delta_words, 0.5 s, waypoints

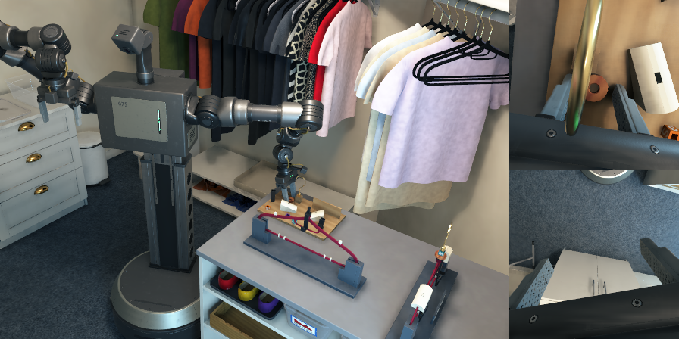R -630 650 1394, 0 100 0, 99 0 -17, 110. L 205 1084 1617, 22 96 -16, -59 0 -81, 48. Base. Camera 1111, 2 51 86, 100 -4 0

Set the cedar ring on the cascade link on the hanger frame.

R right 0 L left 2 up 4 tipaway 0 close 48 B500500500
